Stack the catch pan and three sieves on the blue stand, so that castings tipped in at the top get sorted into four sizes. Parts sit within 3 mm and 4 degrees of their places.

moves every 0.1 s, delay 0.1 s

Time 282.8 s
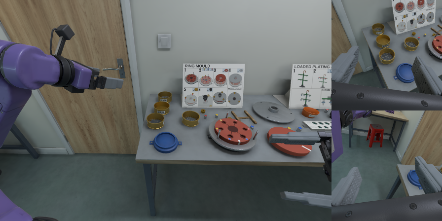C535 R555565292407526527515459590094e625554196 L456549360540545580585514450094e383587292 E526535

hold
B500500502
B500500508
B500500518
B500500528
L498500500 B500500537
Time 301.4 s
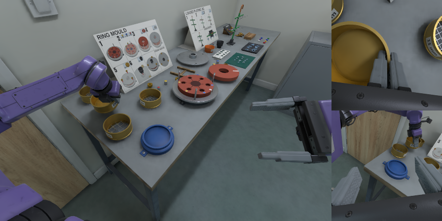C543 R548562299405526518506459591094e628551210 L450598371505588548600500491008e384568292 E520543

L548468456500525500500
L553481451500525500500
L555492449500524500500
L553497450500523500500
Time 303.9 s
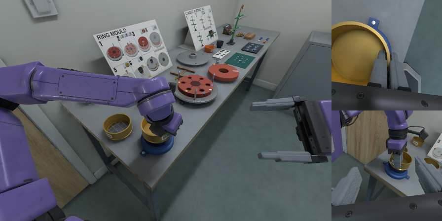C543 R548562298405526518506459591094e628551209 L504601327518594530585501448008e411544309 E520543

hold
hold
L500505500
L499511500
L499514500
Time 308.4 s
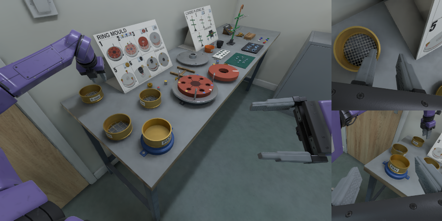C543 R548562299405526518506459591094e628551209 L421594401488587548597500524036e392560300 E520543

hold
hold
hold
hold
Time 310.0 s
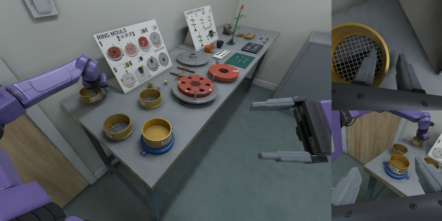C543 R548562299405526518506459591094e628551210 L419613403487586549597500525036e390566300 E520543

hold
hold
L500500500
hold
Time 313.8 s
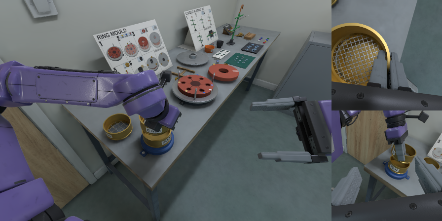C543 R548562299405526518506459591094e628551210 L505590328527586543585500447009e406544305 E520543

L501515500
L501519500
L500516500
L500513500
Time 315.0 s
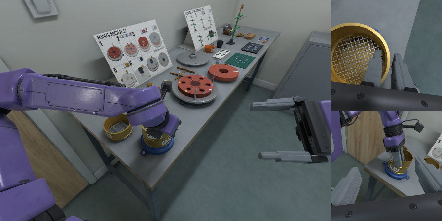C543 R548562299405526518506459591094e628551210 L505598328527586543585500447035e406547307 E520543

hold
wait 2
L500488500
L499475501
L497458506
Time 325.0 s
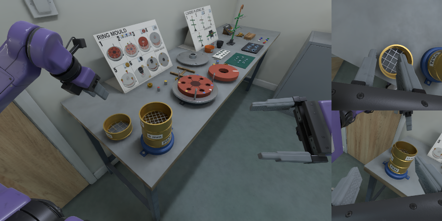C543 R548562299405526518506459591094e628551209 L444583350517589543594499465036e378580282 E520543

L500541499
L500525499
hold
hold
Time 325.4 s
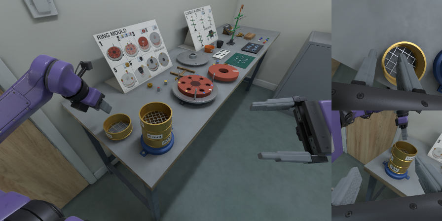C543 R548562299405526518506459591094e628551210 L444596350516589543594500466036e377587280 E520543

hold
L500500500
hold
L500504500
L500512500
L500521499
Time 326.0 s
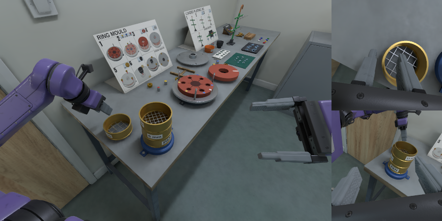C543 R548562299405526518506459591094e628551210 L444597350516589543594500466036e377588279 E520543

L499527499
L499528499
L499528499e498511488
L500525500
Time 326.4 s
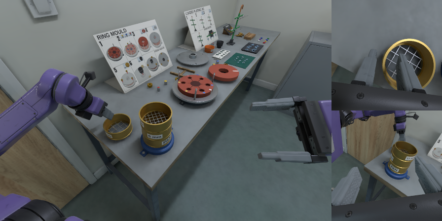C543 R548562299405526518506459591094e628551210 L443605350516589543594500466036e377592276 E520543

L500523500
L500517500
L500511499
hold
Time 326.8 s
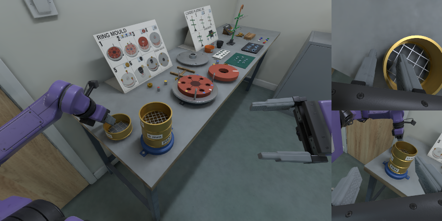C543 R548562299405526518506459591094e628551210 L443612350516589543594500466036e377594274 E520543

hold
L500500500500500500464
hold
hold
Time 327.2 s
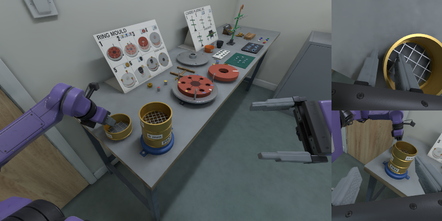C543 R548562299405526518506459591094e628551210 L443613350516589543594500466008e377594274 E520543

hold
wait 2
L501489500500501500500
L501476500500502500500
L501458500501503500500
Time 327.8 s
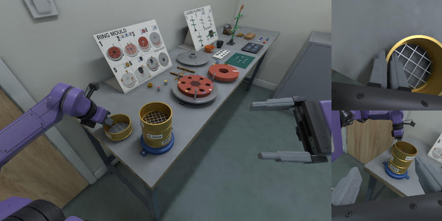C543 R548562299405526518506459591094e628551209 L443612350516589543594500466008e377593274 E520543

L500445500500504500500
L500436500500505500500
L501431500500505500500
L505430499500505500500
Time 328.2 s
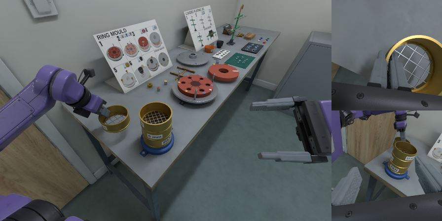C543 R548562299405526518506459591094e628551210 L443595350518589542592500461008e377585280 E520543

L510431497500505500500
L522436494500505499500
L534443491500505499500
L548456488500505499500
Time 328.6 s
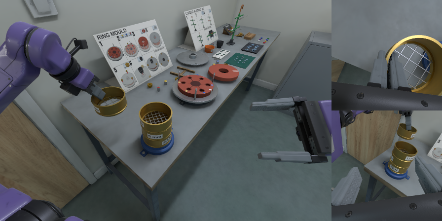C543 R548562299405526518506459591094e628551210 L447574349520589541590500456008e380569286 E520543

L558469486501505500500
L565483485501505500500
L567493484501505499500
L565502484500505499500
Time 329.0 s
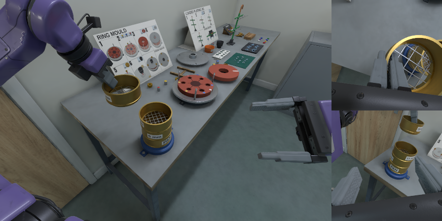C543 R548562299405526518506459591094e628551210 L465564345521589540588501452008e388554292 E520543

L559508485500505498500
L542516489
L525520494
L510517498
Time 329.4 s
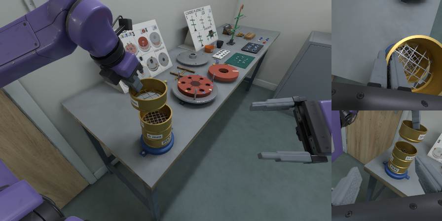C543 R548562299405526518506459591094e628551210 L482566341523589539585501448008e394548296 E520543

hold
L500504500
L500501499
hold
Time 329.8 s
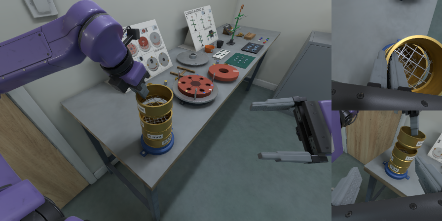C543 R548562298405526518506459591094e628551209 L484570340525589539585500447008e394548297 E520543

hold
L499507500
L499514501
L499518501
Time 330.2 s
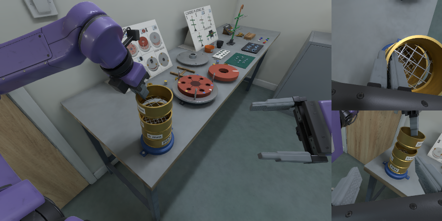C543 R548562299405526518506459591094e628551210 L484572340524589539585500447008e394549297 E520543

L500516501
L500514500
L500511499499500500500
L500507499
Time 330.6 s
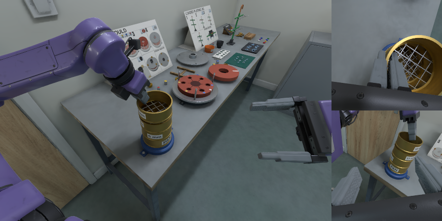C543 R548562299405526518506459591094e628551210 L484577341524589539585500447008e393551297 E520543

hold
L500501500
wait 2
L500501500500500500528
hold
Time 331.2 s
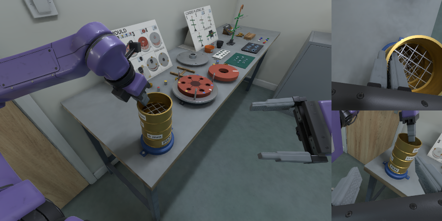C543 R548562299405526518506459591094e628551210 L484578341524589539585500448008e393552297 E520543

hold
hold
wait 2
L500489500
L499476500
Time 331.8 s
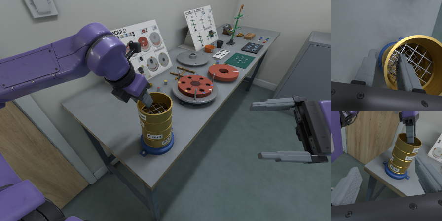C543 R548562299405526518506459591094e628551210 L484578341524589539585500448036e393552297 E520543

L497457499
L491447497500500500524
L476449492
L459458487500500500540
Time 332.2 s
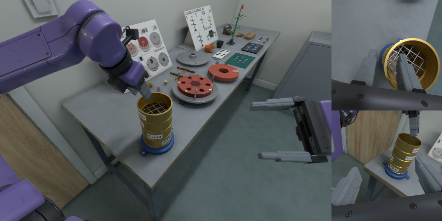C543 R548562299405526518506459591094e628551210 L482565340524589539585500448054e394547295 E520543

L445471483500500500523
L441481482500500500516
L449489484
L461493487
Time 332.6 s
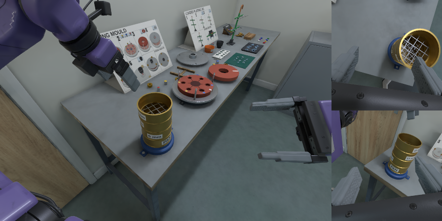C543 R548562299405526518506459591094e628551210 L466555335525589539585499447094e386554288 E520543

L477497492
hold
hold
hold
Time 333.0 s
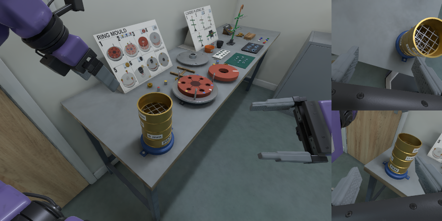C543 R548562299405526518506459591094e628551210 L459554332525589539585499447094e384557287 E520543

hold
hold
hold
hold
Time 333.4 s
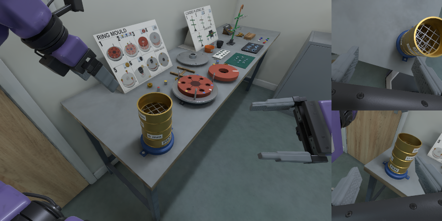C543 R548562299405526518506459591094e628551210 L458554332524589539585500447094e384557287 E520543

hold
hold
hold
hold
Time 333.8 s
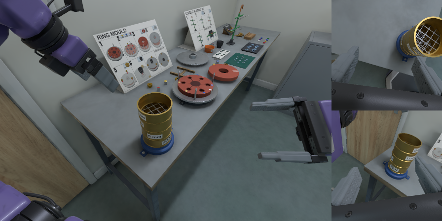C543 R548562299405526518506459591094e628551210 L458554332524589539585500447094e384557286 E520543

done
